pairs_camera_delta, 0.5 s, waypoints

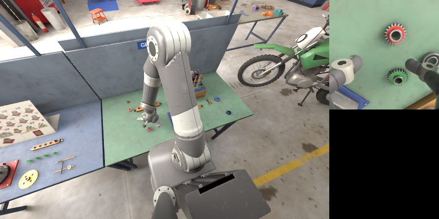R -96 116 893, 1 54 84, -87 -41 26, 66, tips 0 -45 171, 30 124 157, 0 44 173, -30 122 160. Base. Head -19 58. Camera 893, 0 -54 -84

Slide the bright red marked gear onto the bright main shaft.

position x=-34 y=+19 z=-1 rotation rx=+0.0 ry=-4.6 rz=-6.5 grip=-1 thumb thumb_x=+0 thumb_y=+1 thumb_z=-1 index index_x=+0 index_y=+0 index_z=+0 middle middle_x=+0 middle_y=+0 middle_z=+0 ring ring_x=+0 ring_y=+4 ring_z=-4 | base forward=+0 left=+0 turn_left=+0.0 | head pan=+0.1 tilt=+0.0
